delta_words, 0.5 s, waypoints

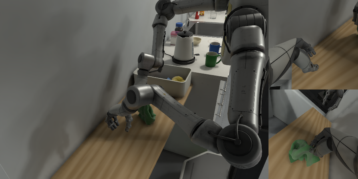R 4 696 960, 2 100 4, -45 5 -89, 0, tips 18 45 133, 25 62 135, 6 61 135, -11 55 132. L -93 615 670, 0 100 0, 86 0 -50, 40, tips 14 -23 134, 25 -78 136, 7 -79 135, -11 -79 131. Camera 818, -3 54 84, 100 6 0

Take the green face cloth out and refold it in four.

R left 13 down 49 near 38 tipaway 3 tipright 1 close 1t501515494i498488496m500495498r500500500 L right 0 open 1t500500500i500500500m500500500
